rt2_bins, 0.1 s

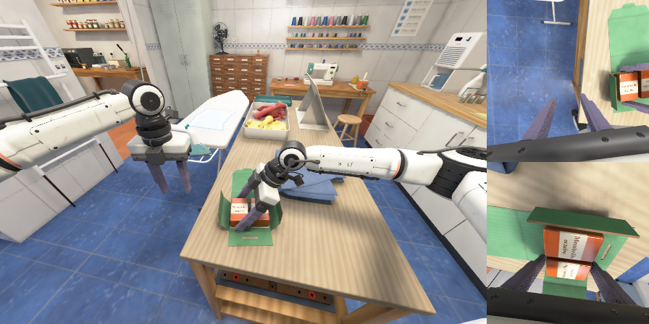R 470 -96 864, 13 49 -87, -97 25 0, 102. L 528 83 962, 0 0 -100, -24 -97 0, 57. Base. Camera 154 -22 1314, 77 -21 -61, -26 -97 0

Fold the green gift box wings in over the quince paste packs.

0 128 128 128 128 128 128 52 128 128 128 128 128 128 113 128 128 128
